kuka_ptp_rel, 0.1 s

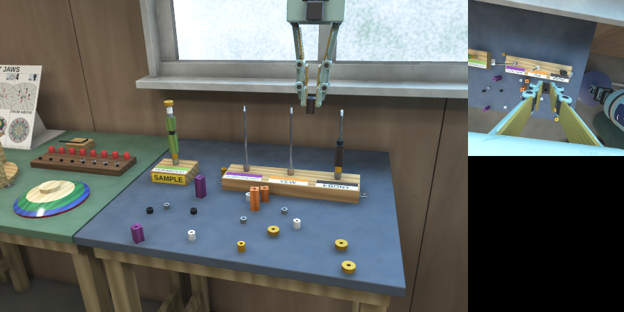R joints 17 24 117 1 38 71, 648 -184 261, 2 1 -100, -100 -2 -2, 19. Torso joints 156. Base. Camera 562 721 515, 27 -87 -41, -96 -28 -5

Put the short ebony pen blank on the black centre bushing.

PTP_REL {A1 1.16, A2 -1.06, A3 1.34, A4 -0.06, A5 -0.32, A6 -0.78}
GRIP(11.7)
